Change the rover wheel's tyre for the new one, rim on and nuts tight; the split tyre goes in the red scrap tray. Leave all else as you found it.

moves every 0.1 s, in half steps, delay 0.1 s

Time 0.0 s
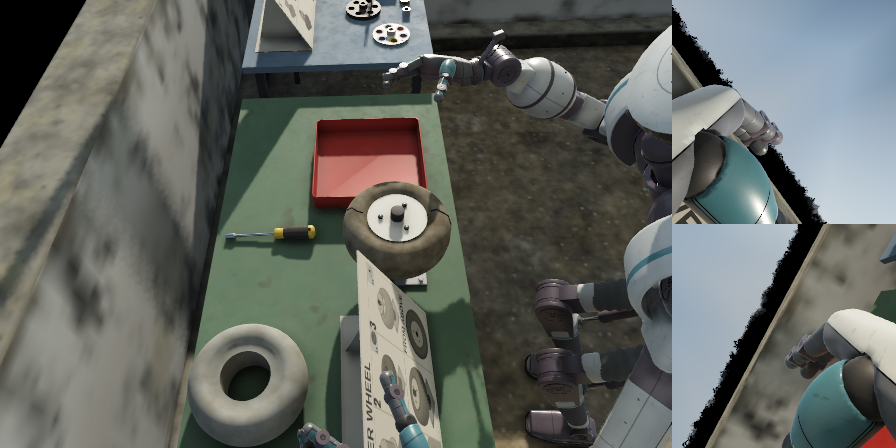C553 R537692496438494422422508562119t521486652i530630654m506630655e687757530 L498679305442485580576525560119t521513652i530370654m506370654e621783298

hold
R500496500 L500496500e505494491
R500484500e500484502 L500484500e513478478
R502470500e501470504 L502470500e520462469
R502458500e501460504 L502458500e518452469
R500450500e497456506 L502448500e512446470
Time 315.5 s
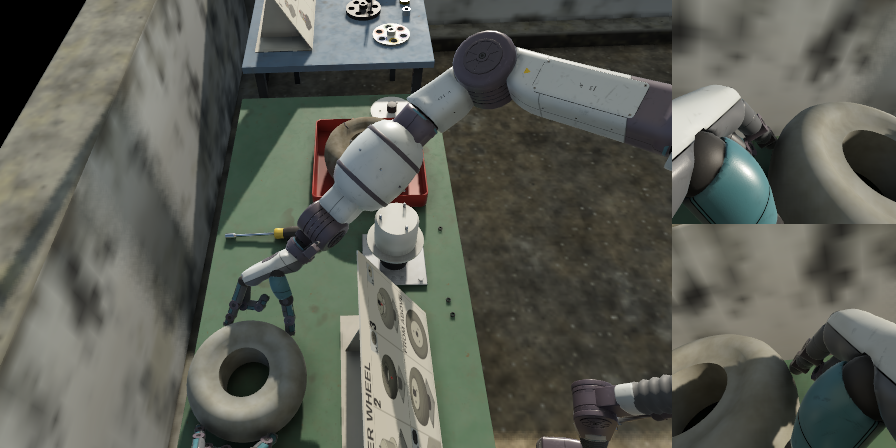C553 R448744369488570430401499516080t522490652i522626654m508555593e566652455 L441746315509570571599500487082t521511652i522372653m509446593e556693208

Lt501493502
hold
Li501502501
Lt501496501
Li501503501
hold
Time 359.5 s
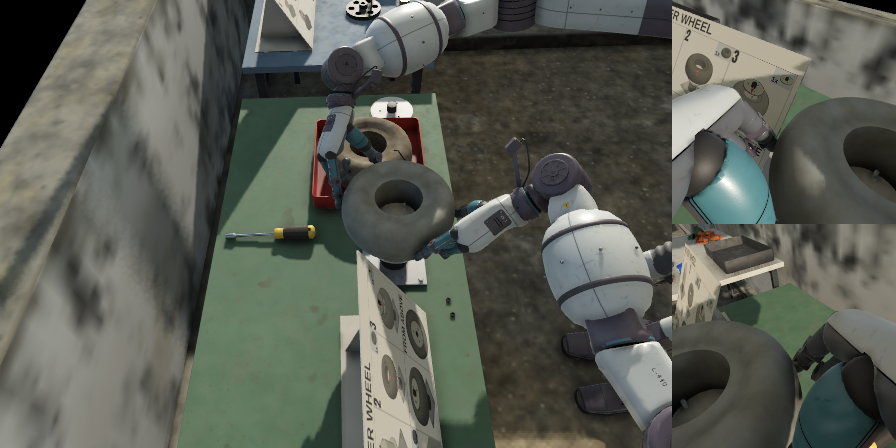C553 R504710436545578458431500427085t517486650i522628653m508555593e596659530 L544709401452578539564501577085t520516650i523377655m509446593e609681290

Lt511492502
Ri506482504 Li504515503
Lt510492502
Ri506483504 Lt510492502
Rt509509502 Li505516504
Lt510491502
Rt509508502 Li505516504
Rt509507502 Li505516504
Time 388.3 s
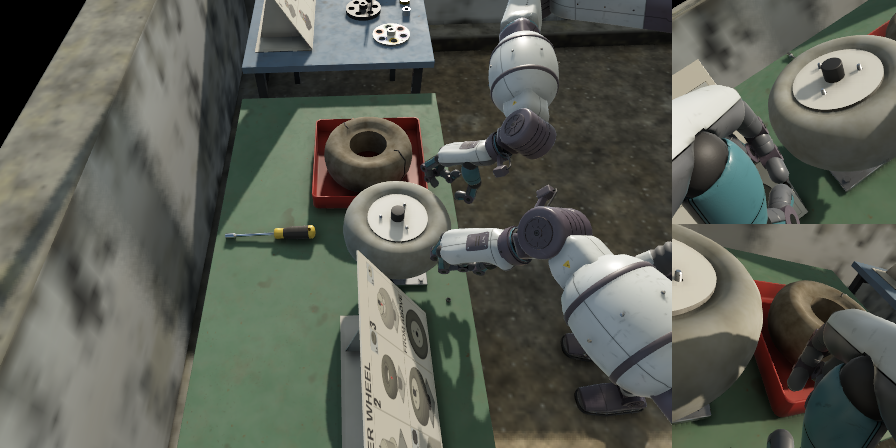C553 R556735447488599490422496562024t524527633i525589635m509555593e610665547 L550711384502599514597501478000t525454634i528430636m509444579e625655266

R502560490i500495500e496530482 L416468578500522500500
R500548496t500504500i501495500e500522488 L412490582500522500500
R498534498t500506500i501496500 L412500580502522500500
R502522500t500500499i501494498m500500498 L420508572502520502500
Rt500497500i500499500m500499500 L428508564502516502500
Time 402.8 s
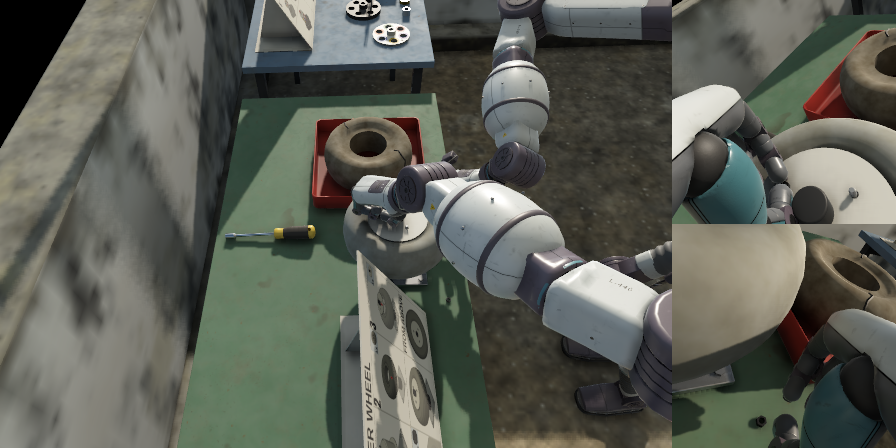C553 R556751444491599490424500566006t525539633i526577635m509554593e608674541 L514716418507599512585500447000t524454634i527430636m509446593e591633303

Lm500500496
Lt500496498i500505498m500500496
L500502502500506500500m500500496
L500502502500524500500t501495497i501506497m500500496e498492504
L500502502500542500500t501494497i501506497
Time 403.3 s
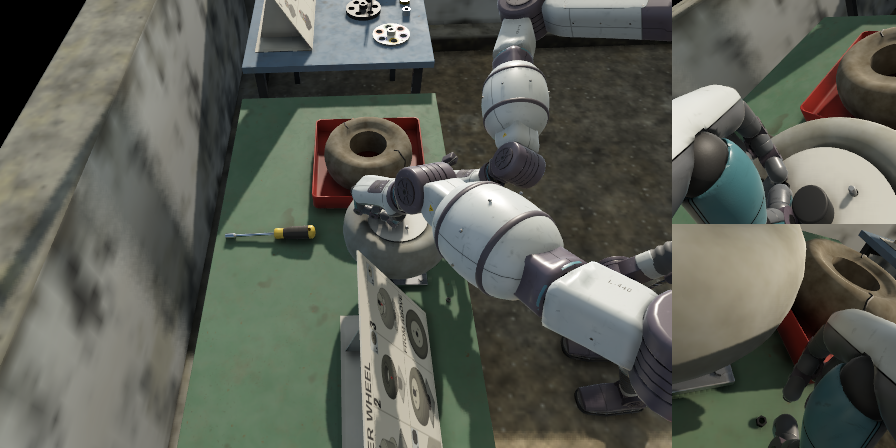C553 R556751444491599490424500566005t525539633i526577635m509554593e608674541 L514716419508599512582500442000t524454633i527430636m509446587e591633303

L498502502500550500500m500500497e494518508
L498502502500552500500t501493497i501507497
L498502502500556500500i502508496m500499498e490548516
L498502504500560500500t502492496m500499498
L498504504500562498500
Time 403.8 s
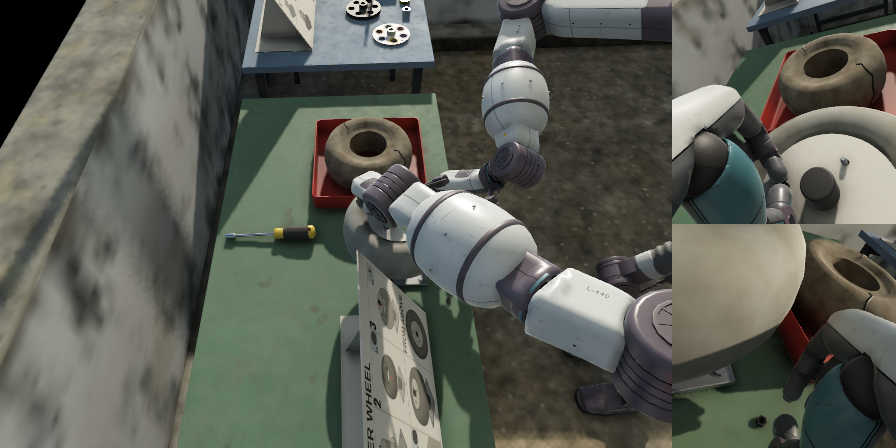C553 R556751444491599490425500566006t525539633i526577635m509554593e608674541 L514716419511599507550500413000t524454633i527430636m509445583e589639306

L500504504500572498500t502491495i501509495m500500498e474546561
L500504506500584498500
L502504506500592500500t502490495i501510495m500500497e461526605
L502504506498600500500
L504504506496606500500e462502643
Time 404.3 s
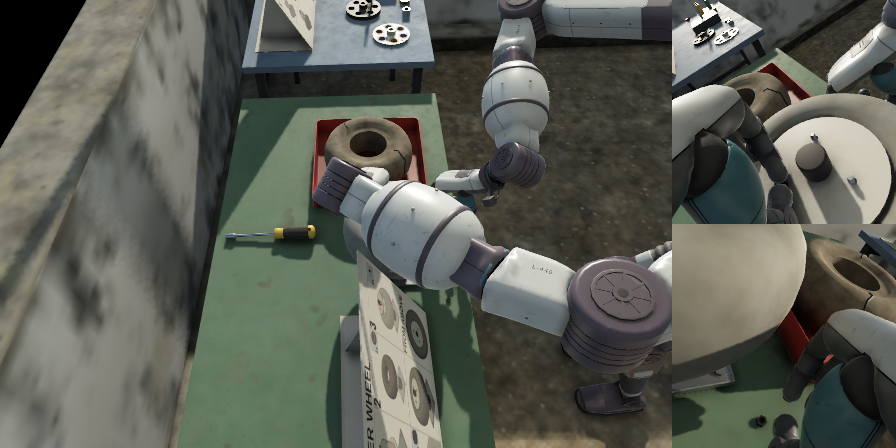C553 R556751444491599490425500566005t525539633i526577635m509554593e608674541 L514716420512599497471501404000t524454633i527430636m509445580e582651324

L504504506496606498500
L504504504496586498500
L504502502496544498500e492492566
hold
hold
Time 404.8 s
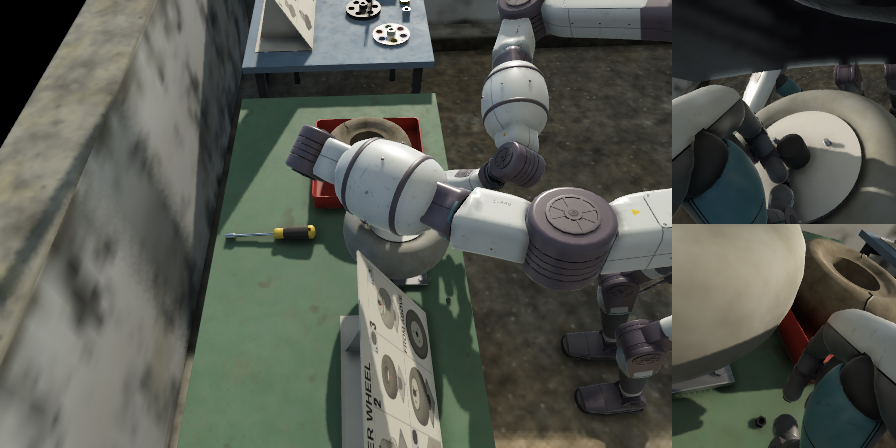C553 R556751444491599490424500566006t525539633i526577635m509554593e608674541 L514716420508599490416501446000t524455633i527431635m509445579e575651354

hold
L500500500500500500500
hold
hold
hold
L500500500500500500500
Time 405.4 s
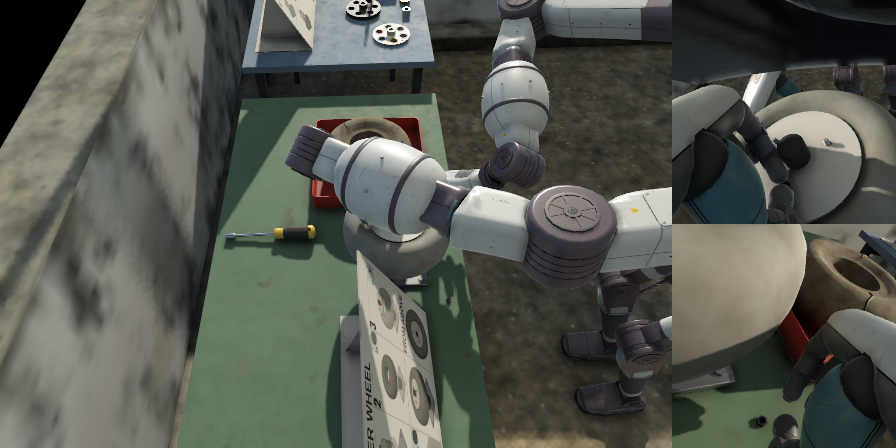C553 R556751444491599490424500566006t525539633i526577635m509554593e608674541 L514716420508599490416501446000t524455633i527431635m509445579e575650355

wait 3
L502502500498500502500t501492496i501507496
L502504498496492502500t500497499i500502499
L500504498498456500500t500501500i500499500
L498504496500416500500e517508385
L496504490500396500500i500498500
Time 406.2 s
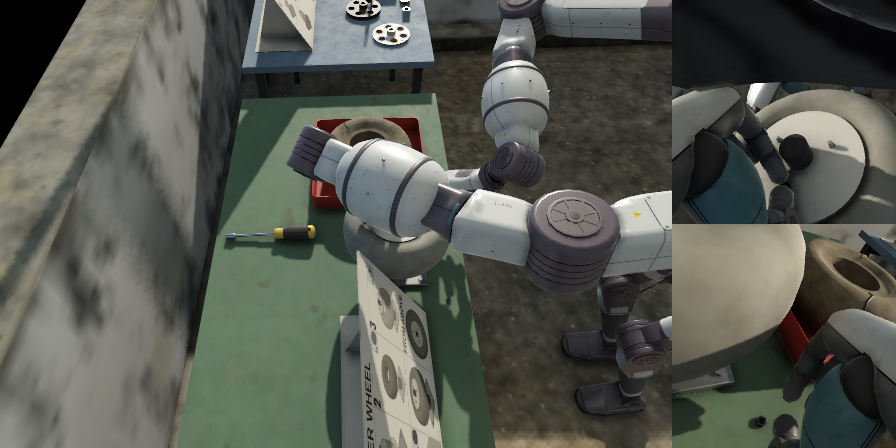C553 R556751444491599490424500566006t525539633i526577635m509554593e608674541 L514717421509599489424500435000t524456633i527431635m509445579e576651350

L498500490502394500500t501501500i500498500e538496353
L500498492504398502500t501503500i500497500e542484363
L500498494504402502500i499497500e545474379
L500498494504414502500t500501500
L502498494504428502500t500499500m500501506
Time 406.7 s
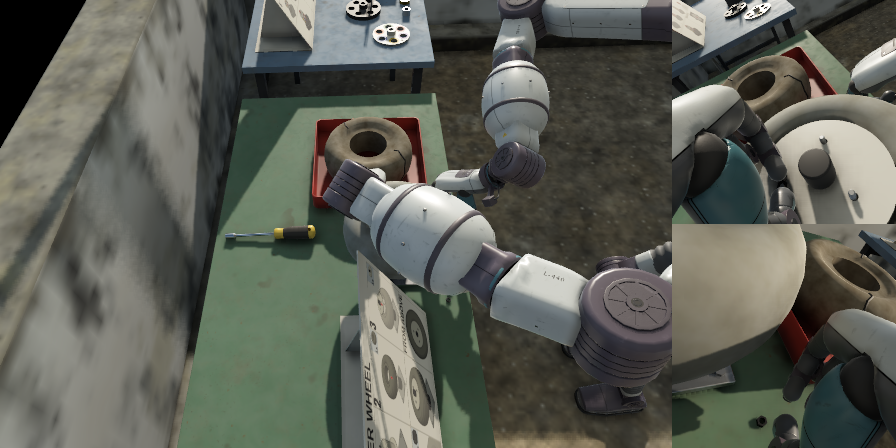C553 R556751444491599490424500566006t525539633i526577635m509554593e608674541 L514717419514599499509498400002t525459634i527427635m509445579e584647316

L502498496504436502500t499499500m500502509e523450451
L502498498502440502500t499499500m500501511
L502496498502446502500m500500508e510418488
L502498498502450502500
L502498498500452502500m500499503
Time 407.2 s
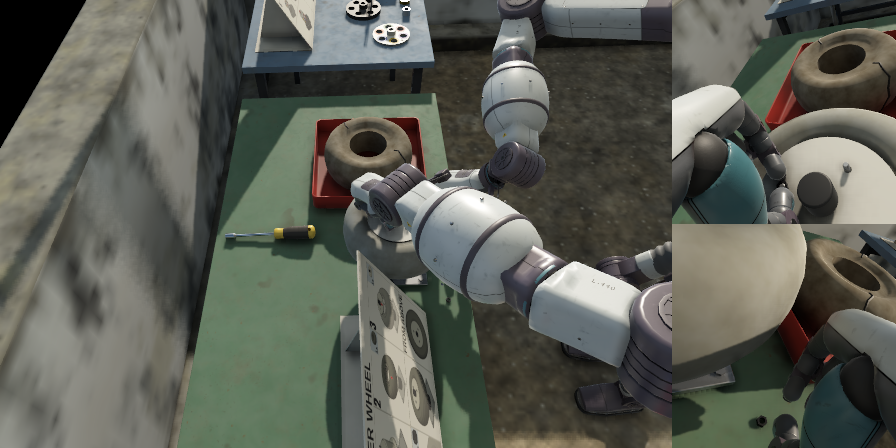C553 R556751444491599490424500566006t525539633i526577635m509554593e608674541 L514717419512599508559499420001t524458634i527426635m509446589e589632306

L504502498500454502500e504476498
L500498498500468502500
L500500498500486502500e502510494
hold
hold
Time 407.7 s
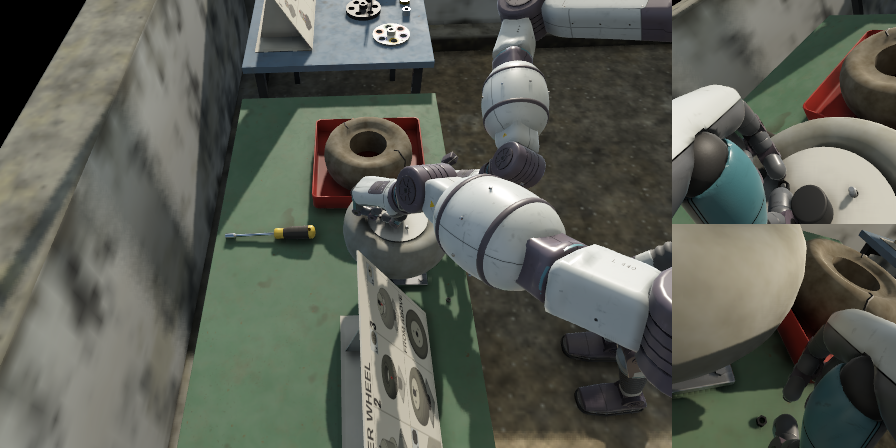C553 R556751444491599490424500566006t525539633i526577635m509554593e608674541 L514717418507599512585500447001t524458633i527426635m509445593e590625305

L500500500t501499500i500501500
Lt501496500i501504500
Lt501495500i501505500
L500500500500502498500t500495500i500505500
Lt500499500i499500500
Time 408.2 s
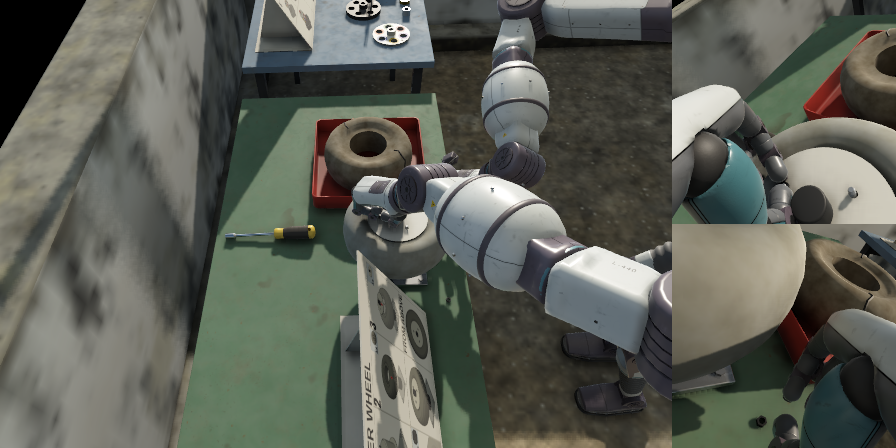C553 R556751444491599490424500566006t525539633i526577635m509554593e608674541 L514717418507599512585500447000t524454634i527429636m509445593e590626305

Lt500498498i500503498m500500499
Li501503498m500500497
L500502500500502500500t501497498i501504498m500501496
Lt501496498m500500496
L500502500500504500500t501495498i501505498m500500496
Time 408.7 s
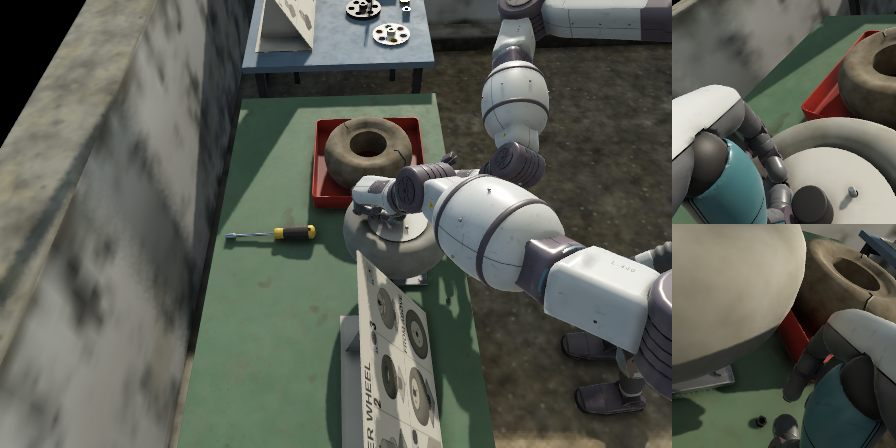C553 R556751444491599490424500566006t525539633i526577635m509554593e608674541 L514717418508599512584500446000t524454633i527430635m509446590e590626305

L500502500498520500500m500500496
L500502502500538500500m500500496
L498502502502546500500t501494497i501506497m500500496
L498502502502550500500t501493497i501507497m500500496
L498502502500554500500m500500496
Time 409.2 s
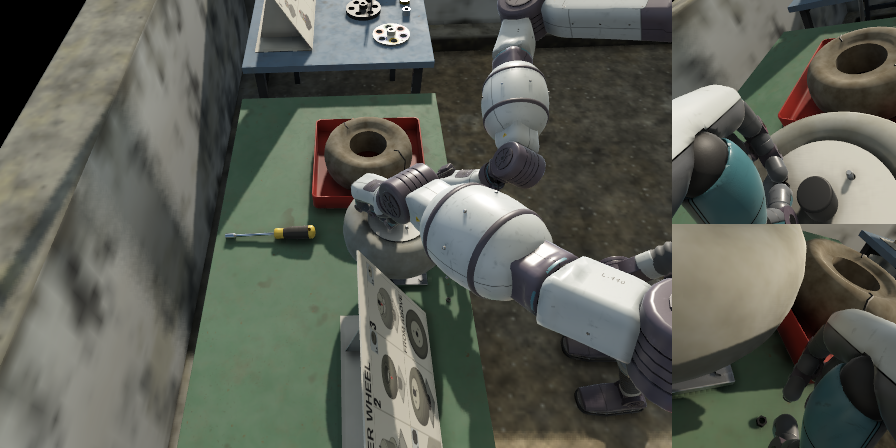C553 R556751444491599490424500566006t525539633i526577635m509554593e608674541 L514717419511599509565500424000t524454633i528430635m509445583e590631305

L498502504500558500500t501492496i501508496m500499497
L498502504500562500500i501509496
L498504504500568498500t502491495e477550553
L500504504500580498500i502510495
L500504506500590498500e463530601
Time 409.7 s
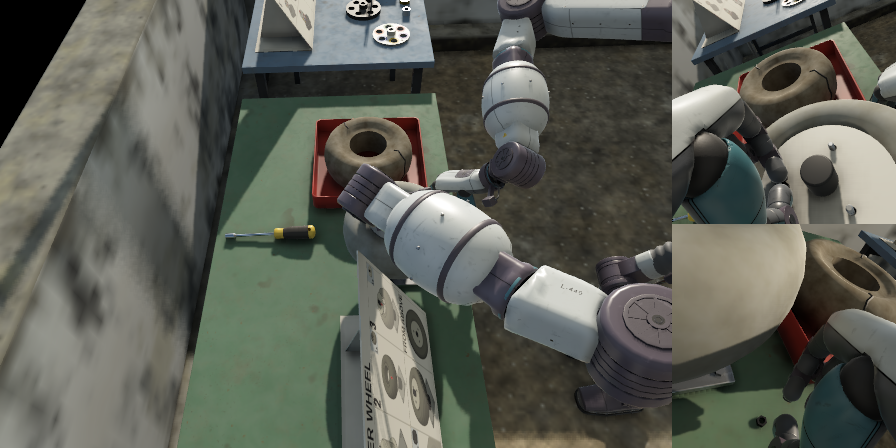C553 R556751444491599490425500566006t525539633i526577635m509554593e608674541 L514716419513599501512500401000t524454633i527430636m509444580e586646312

L502504506500600498500
L502504506498606500500e462506641
L504504506498606500500
L504502506496596500500m500500499
L504502504496558498500e488492586
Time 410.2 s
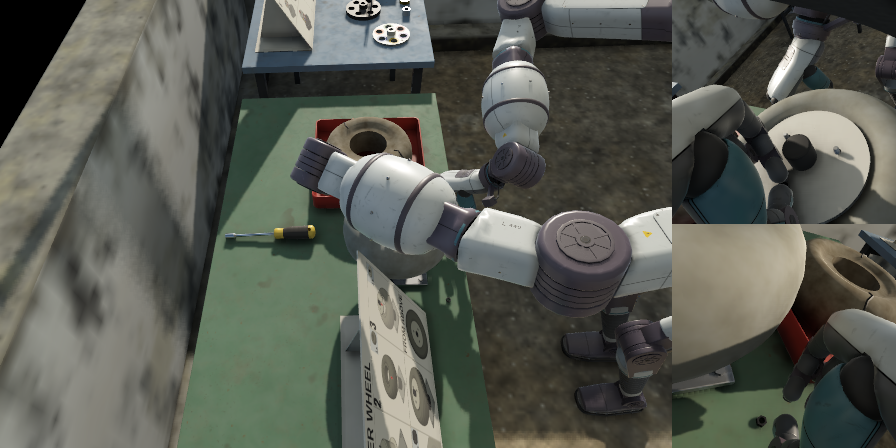C553 R556752444491599490425500566006t525539633i526577635m509554593e608674541 L514717420509599492433501426000t524455633i527430635m509444580e576651344

L502502502496520498500
hold
hold
L500500500500500500500
hold
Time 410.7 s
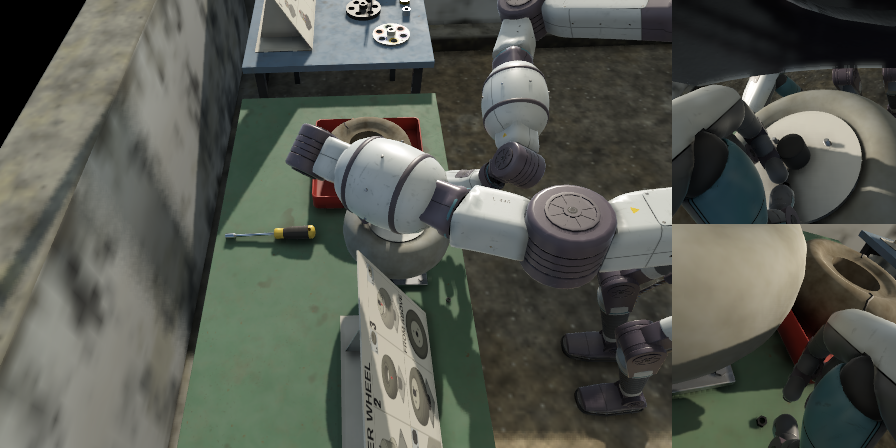C553 R556751444491599490424500566006t525539633i526577635m509554593e608674541 L514717421508599489416500446000t525455633i527431635m509444579e575650355

hold
Lt500489495
Lt500491496i501507497
L500502498t500497499i500503499
L500504498498494500500t500501500i500500499
L498504496498460500500i500499500
L496504494500420500500t500502500e515506392
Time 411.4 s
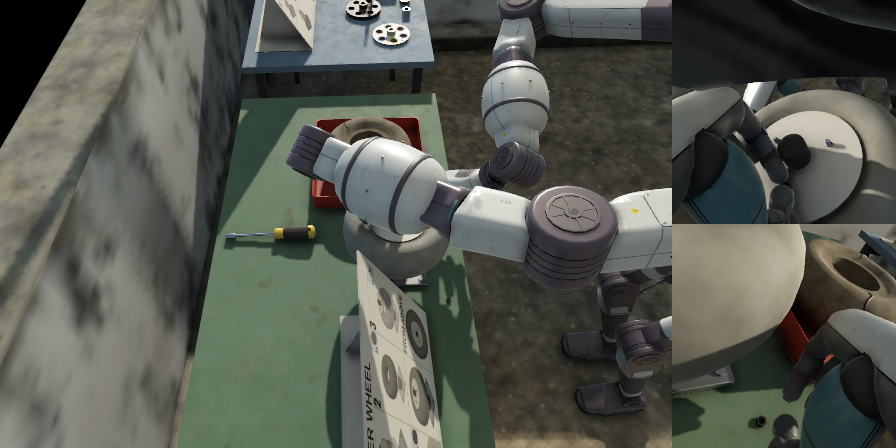C553 R556751444491599490424500566006t525539633i526577635m509554593e608674541 L514717421508599488419500441000t525456634i527431635m509444579e575650355

L496502490500398502500i500498500
L498498490502394502500t500503500i499497500e536496351
L500498492504398502500t500502500e542488361
L500498494504404502500t501500500i500498500e545478379
L502498494506414502500t500499500
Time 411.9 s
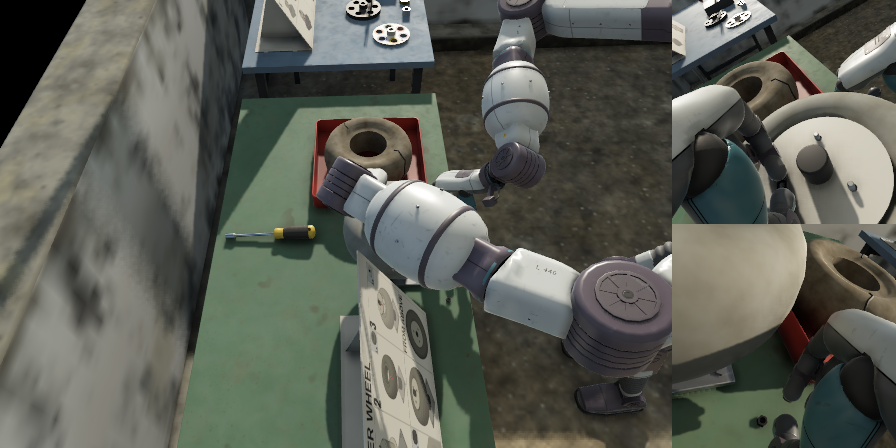C553 R556751444491599490424500566006t525539633i526577635m509554593e608674541 L514717419514599497498497400002t525459634i527427635m509444579e582649322

L502498496506428502500m500500501e532462429
L502498496504436502500m500501507
L502498498502440502500m500502509e517434468
L502500498502446502500m500502509e510422486
L502498498500450502500m499500507
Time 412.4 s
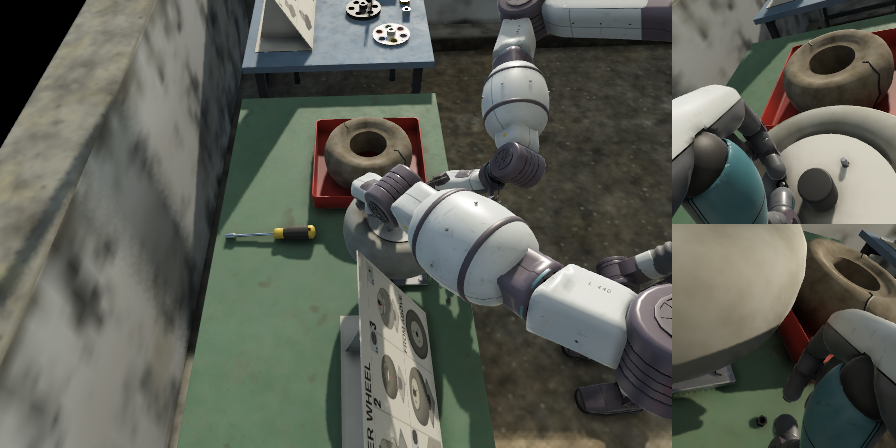C553 R556752444491599490424500566006t525539633i526577635m509554593e608674541 L514717419512599508559499419001t525458634i527427635m509446586e589637306

L504498498500452502500
L504500500500454502500m500499503e504470500
L502498500500466502500e502502496
L498500498500484502500
hold
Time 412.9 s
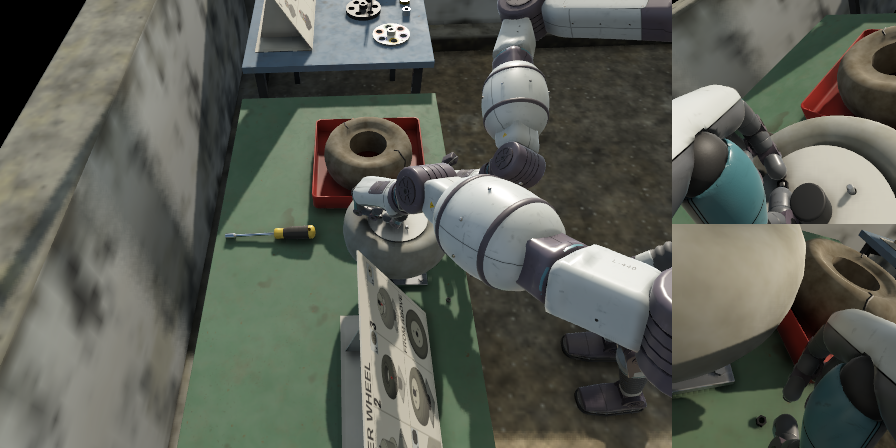C553 R556751444491599490424500566006t525539633i526577635m509554593e608674541 L515717418508599512585500447001t524458633i527427635m509446592e590625305

hold
hold
Lt500496500i500503501
L502500502t500495500i500505501
L502500502500502500500t500495500i500505500
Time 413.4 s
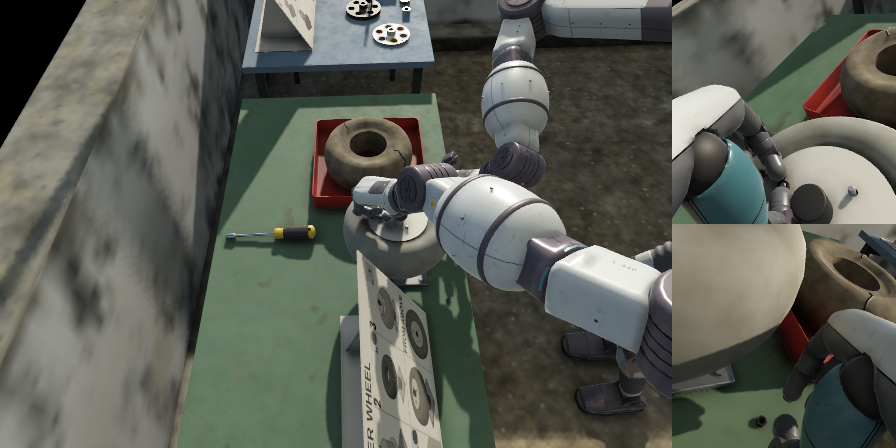C553 R556751444491599490424500566006t525539633i526577635m509554593e608674541 L515717418507599512585500447000t524456633i527428636m509446592e590625305

Lt500496500i500500499
Lt501499499i501503498
Lt501498498i501505498m500500498
L500502500500502500500m500500497
L500502500t501497498m500500496
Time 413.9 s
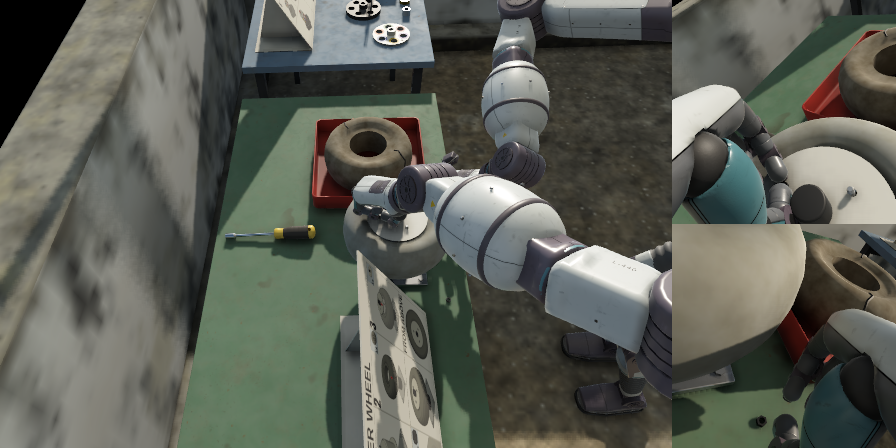C553 R556751444491599490424500566006t525539633i526577635m509554593e608674541 L515717419507599512584500446000t524454633i527429636m509446592e590625305

Li501505498m500500496
L502502500500504500500t501495498m500500496
L500502500498520500500t501495497i501506497m500500496
L500502500500538500500
L498502502500548500500t501494497i501507497m500500497e500550492
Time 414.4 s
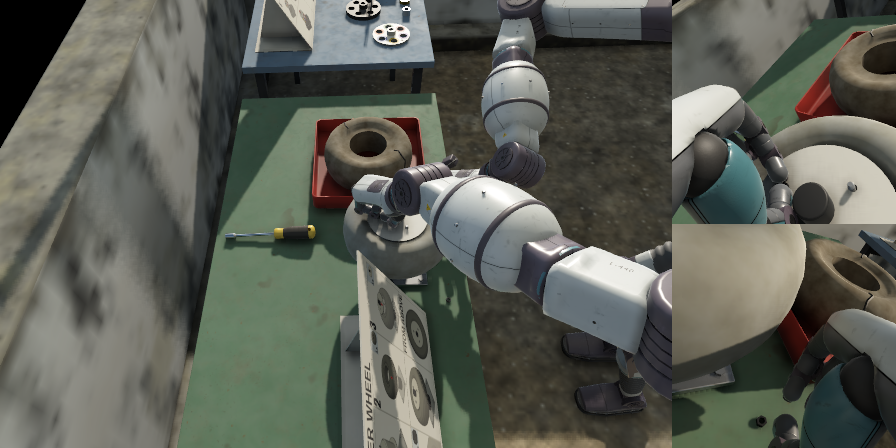C553 R556751444491599490424500566006t525539633i526577635m509554593e608674541 L514717419508599511580500440000t524454633i527430636m509446586e590626305

L498502500500550500500
L498502500500554498500t501492496i501507496m500499498
L498502502500558498500
L498504502502562500500t502491495i502509495m500499498e483556534
L498504502502568500500
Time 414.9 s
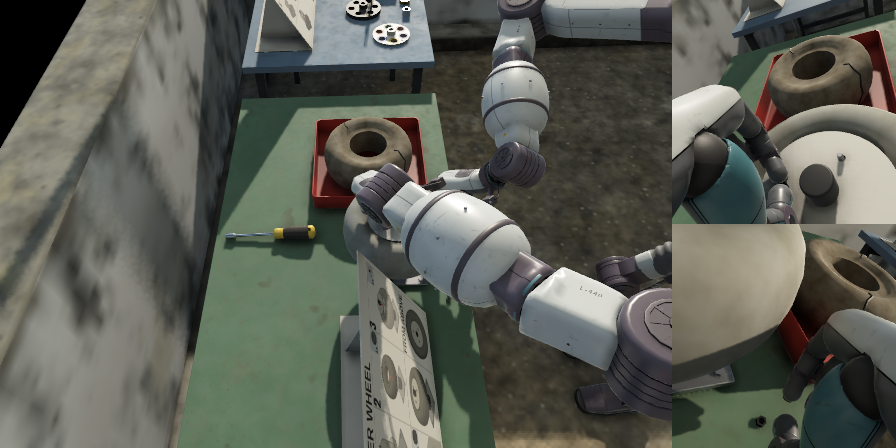C553 R556751444491599490425500566006t525539633i526577635m509554593e608674541 L514717419513599505538499407000t524454633i527430636m509445582e588641307

L498504504500578498500t502490495m500500497
L500504504500586498500e463530595
L500504506500596498500
L502504506498604500500e460508639
L504504506498606500500
